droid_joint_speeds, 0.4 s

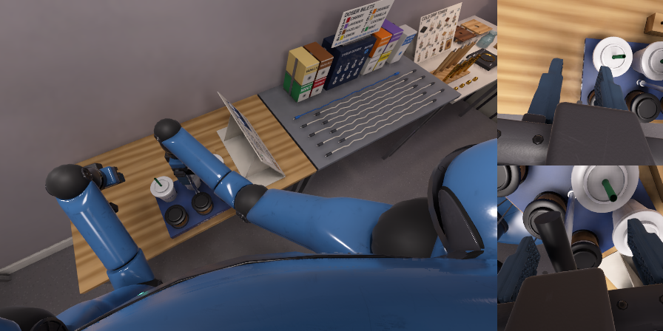R joints -36 35 68 0 -103 -41, 528 111 240, -1 0 -100, 97 -22 -1, 94. L joints 16 3 130 3 -105 -5, 485 321 341, 47 9 -88, 18 -98 0, 36. Torso joints 841. Base. Head -14 60. Camera 94 -17 950, 48 -12 -87, -25 -97 0

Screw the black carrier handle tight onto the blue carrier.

[0.05, 0.45, -0.80, -0.03, 0.35, -0.26, 0.00, -0.01, 0.00, 0.00, -0.01, 0.00, 0.01, 0.62, 0.000, 0.000, 0.000, 0.000, 0.00, 0.00]
